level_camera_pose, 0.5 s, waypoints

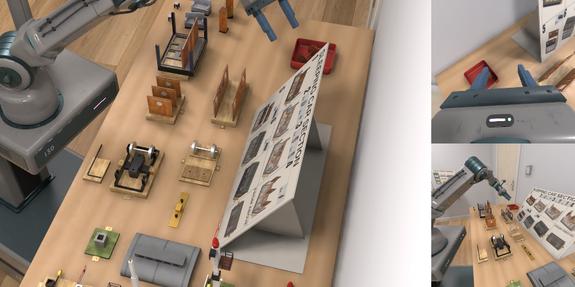R 156 1053 1237, 49 64 -59, -77 1 -63, 65. Camera 1190, -1 77 64, 100 1 0
R539763559549564441423501437065

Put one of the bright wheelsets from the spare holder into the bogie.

R511761520517566427402501478065
